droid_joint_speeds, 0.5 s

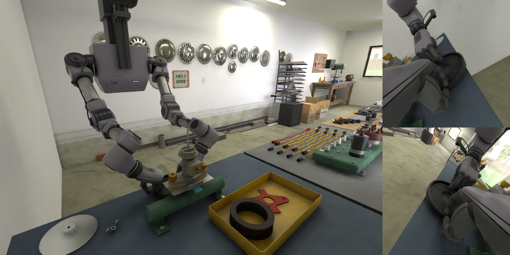R joints 39 -8 52 35 -84 -80, 591 -68 9, 1 8 -100, 11 99 8, 0, tips 15 38 108, 22 55 110, 5 44 64, -12 41 57, -28 39 52. L joints 39 -8 53 36 -84 -80, 590 74 9, 1 -9 -100, -11 99 -9, 0, tips 15 -40 108, 22 -56 110, 5 -44 65, -12 -41 57, -27 -39 53. Torso joints 527. Base. Camera 1177 -291 466, -79 53 -30, 56 83 -1

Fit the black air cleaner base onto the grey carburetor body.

[-0.15, -0.05, 0.66, -0.05, -0.43, 0.29, 1.00, 0.000, 0.000, 0.000, 0.000, 0.000, 0.000, 0.000, 0.000, 0.000, 0.000, 0.000, 0.000, 0.000, 0.000, 0.000, -0.14, -0.05, 0.66, -0.05, -0.42, 0.30, 1.00, 0.000, 0.000, 0.000, 0.000, 0.000, 0.000, 0.000, -0.002, -0.004, 0.000, -0.002, -0.002, -0.001, -0.002, -0.002, 0.000, 0.000, 0.000, 0.000]
